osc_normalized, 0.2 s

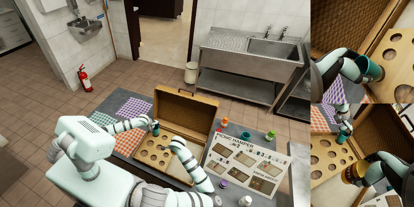R 418 -190 1032, 0 0 -100, 95 30 0, 48, tips 13 10 104, 18 70 105, 3 70 105. L 575 30 900, 0 -1 -100, -95 31 0, 50, tips 13 -8 104, 17 -70 105, 3 -72 105. Base. Camera -109 -356 1944, 63 34 -70, 44 -90 -5

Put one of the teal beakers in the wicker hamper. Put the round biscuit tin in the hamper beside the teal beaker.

[0.000, 0.000, 0.000, 0.000, 0.000, 0.000, 0.18, 0.000, 0.000, 0.000, 0.000, 0.000, 0.000, 0.000, 0.000, 0.000, 0.000, 0.001, -0.043, 0.000, 0.000, 0.000, 0.12, 0.000, 0.000, 0.000, 0.000, 0.000, 0.000, 0.000, 0.000, 0.000, 0.000, 0.000, 0.000]
